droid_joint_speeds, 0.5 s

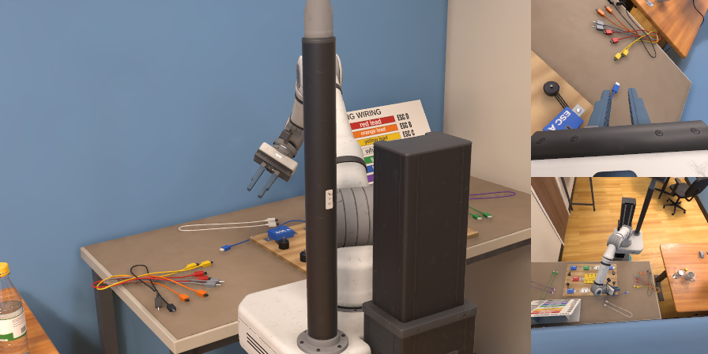R joints 21 51 76 38 90 -2, 618 -71 973, -22 75 -63, 61 61 51, 24. Torso joints 514. Base. Camera -1044 737 1576, 85 -43 -29, -46 -89 -3

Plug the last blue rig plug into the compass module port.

[-0.13, 0.32, -0.16, 0.10, -0.01, 1.03, 0.78, 0.000, 0.000, 0.000, 0.000]
